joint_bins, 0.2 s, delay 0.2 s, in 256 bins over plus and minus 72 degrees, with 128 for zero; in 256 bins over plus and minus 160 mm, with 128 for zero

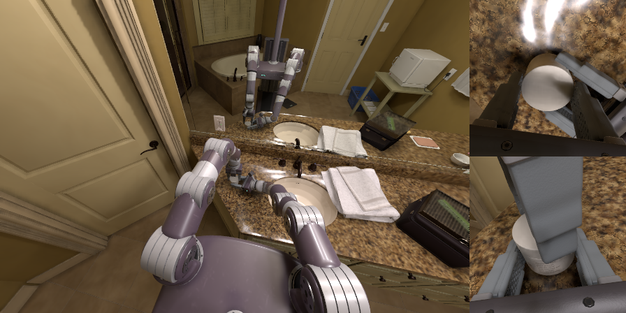R joints -14 101 24 19 -79 -57 -142, 552 125 888, 23 91 -34, 97 -24 0, 55. L joints -6 74 4 67 0 35 -169, 555 133 924, 0 0 -100, 9 -100 0, 57. Torso joints 889. Camera 19 16 1762, 64 14 -76, 21 -98 0

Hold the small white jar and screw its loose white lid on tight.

128 128 127 128 128 128 128 221 128 128 128 128 128 128 128 191 128
